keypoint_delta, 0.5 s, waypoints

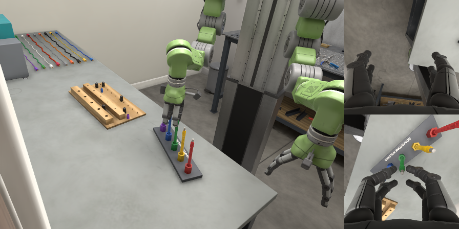R 44 520 769, 0 100 0, -27 0 -96, 19, tips 19 -17 147, 18 17 147, -18 17 147, -18 -17 146. L 379 493 469, 0 100 0, -76 0 65, 126, tips 18 74 147, 18 -74 147, -18 -74 147, -18 74 147. Base. Camera 670, 4 54 84, 100 -8 0

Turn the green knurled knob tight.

R506501481456499490544499510t500500500i500500500m500500500r500500500 L500500500 B500500500
